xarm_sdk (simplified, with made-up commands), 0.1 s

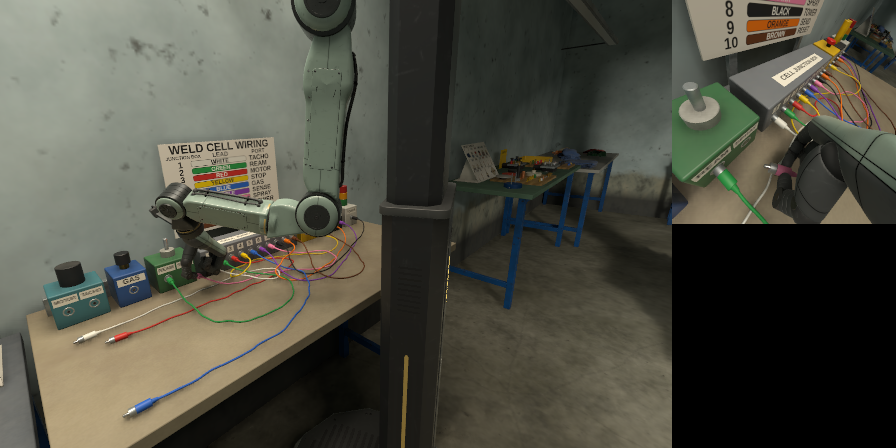R 484 44 44, 23 23 -95, -18 -94 -27, 1, tips 21 42 128, 24 68 130, 8 54 76, -14 51 68. Base. Camera -198 664 458, 36 -88 -30, -93 -37 -3
arm.set_servo_cartesian([484.0, 44.5, 44.1, -163.8, -10.2, -13.7])
arm.set_gripper_position(4)
arm.move_thumb(20.7, 41.6, 128.1)
arm.move_index(24.5, 68.2, 130.1)
arm.move_middle(8.4, 54.4, 75.8)
arm.move_ring(-13.5, 51.4, 67.5)
base.move(0.0, 0.0, 0.0)

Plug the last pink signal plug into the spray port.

arm.set_servo_cartesian([488.8, 43.7, 41.9, -164.2, -6.4, -26.6])
arm.set_gripper_position(0)
arm.move_thumb(22.8, 57.5, 120.1)
arm.move_index(28.1, 52.1, 121.0)
arm.move_middle(8.4, 54.5, 75.9)
arm.move_ring(-13.5, 51.5, 67.4)
